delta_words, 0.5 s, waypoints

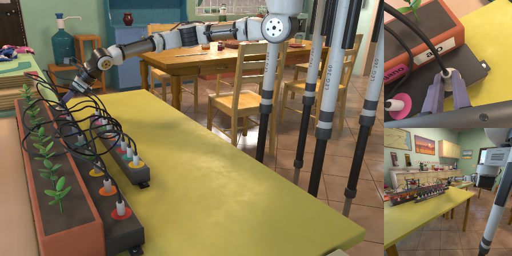R -482 372 1141, -70 70 -15, -21 0 98, 13. Base. Camera 434, 0 38 92, 100 -1 0

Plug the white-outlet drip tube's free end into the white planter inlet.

R down 7 tipaway 1 tipright 2 close 13 B500500500
